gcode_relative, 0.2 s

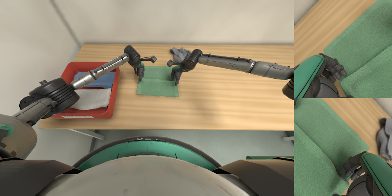R 513 -185 840, -27 0 -96, 96 13 -27, 45, tips 15 17 124, 21 77 126, 4 76 125, -12 76 121, -28 78 110. L 545 39 841, -26 0 -97, -96 14 25, 44, tips 15 -17 125, 21 -76 126, 4 -76 126, -12 -75 122, -28 -78 110. Base. Head 0 57. Camera 94 0 1354, 49 0 -87, 0 -100 0

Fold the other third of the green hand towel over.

T1 G91 G1 X-1.4 Y0.7 Z3.4 A0.0 B-3.7 C0.0 S44.6
T2 G91 G1 X-0.9 Y-0.2 Z3.7 A0.0 B-3.6 C0.0 S44.4
